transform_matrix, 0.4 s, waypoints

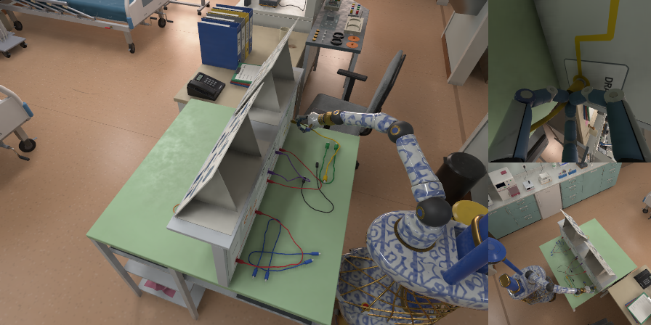R 658 -518 59, 81 -21 -54, 31 -62 72, 2, tips 0 -10 134, 7 4 130, -8 6 135. Base. Camera 526 790 1185, 21 -62 -75, -95 -32 0
matrix: 0.491 0.310 0.814 0.658 0.751 -0.625 -0.215 -0.518 0.442 0.717 -0.540 0.059; gripper: 0.002; thumb: 0.000 -0.010 0.134; index: 0.007 0.004 0.130; middle: -0.008 0.006 0.135
base: 0.000 0.000 0.000

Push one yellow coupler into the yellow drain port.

matrix: 0.486 0.302 0.820 0.660 0.750 -0.625 -0.214 -0.517 0.448 0.720 -0.530 0.063; gripper: 0.000; thumb: 0.000 -0.003 0.129; index: 0.006 0.004 0.130; middle: 0.000 -0.001 0.129
base: 0.000 0.000 -0.001
